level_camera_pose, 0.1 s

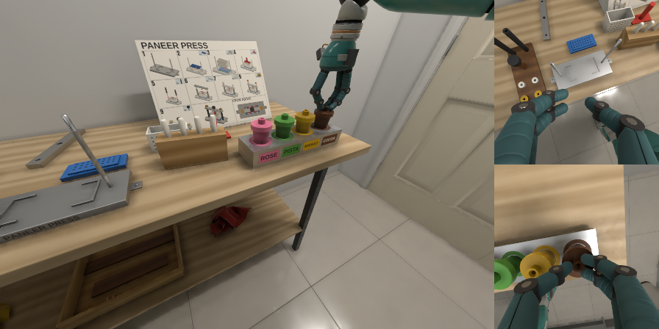R 222 138 478, 0 100 3, 95 -1 32, 10, tips 0 -14 145, 12 14 146, -12 13 146. L -374 20 89, -3 91 40, 100 1 7, 24, tips 0 21 145, 12 -20 147, -12 -20 146. Base. Head -27 36. Camera 254, 0 59 81, 100 0 0
R555535369500600503595499532010t500500500i500500500m500500500 L407505272497591540600501507024t500500500i500500500m500500500 B500500500 E500500

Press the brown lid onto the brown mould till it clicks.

R555535369500600503595499532019t500495500i500505500m500506500 Lt500499500
